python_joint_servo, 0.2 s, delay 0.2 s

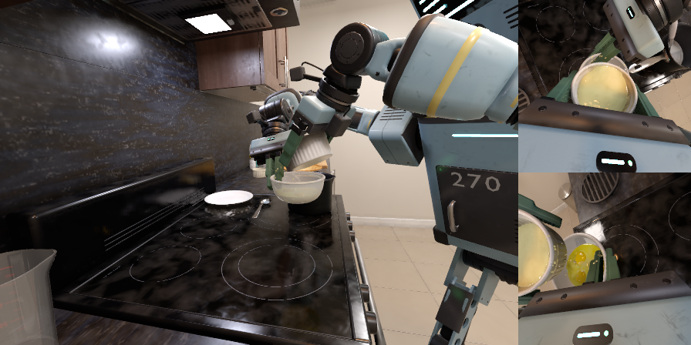R joints -22 118 47 109 -57 40 -4, 539 -256 177, 41 54 -73, 62 -76 -22, 7. L joints 115 -8 -63 68 -95 80 -4, 504 -202 239, 10 -57 -82, -98 -19 1, 89. Torso joints 437. Camera 831 193 304, -48 -86 -19, -86 50 -5
right.servo_j([-0.390, 2.063, 0.815, 1.901, -0.995, 0.704, -0.074])
right.gripper.move(0.007)
left.servo_j([2.015, -0.140, -1.107, 1.185, -1.662, 1.394, -0.072])
left.gripper.move(0.089)
torso.move(0.437)

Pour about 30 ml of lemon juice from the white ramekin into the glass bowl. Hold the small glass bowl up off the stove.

right.servo_j([-0.390, 2.062, 0.817, 1.901, -0.990, 0.706, -0.075])
right.gripper.move(0.000)
left.servo_j([1.906, -0.042, -1.082, 1.367, -1.723, 1.236, -0.029])
left.gripper.move(0.079)
